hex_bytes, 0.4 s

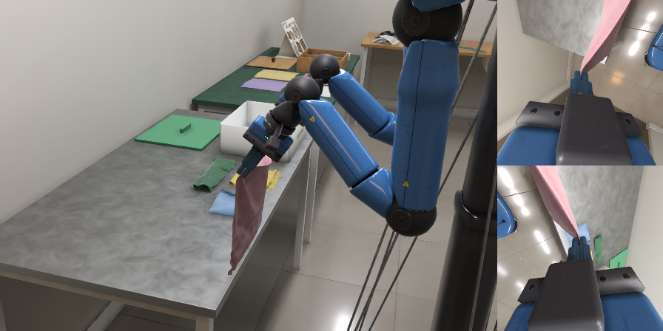R 91 475 1376, -50 85 16, -81 -53 25, 2. L 10 474 1116, -50 85 15, 81 53 -25, 2. Base. Camera 1612, 2 38 92, 100 -4 0

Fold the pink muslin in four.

800800800800800800F18800800800800800800F15800800800
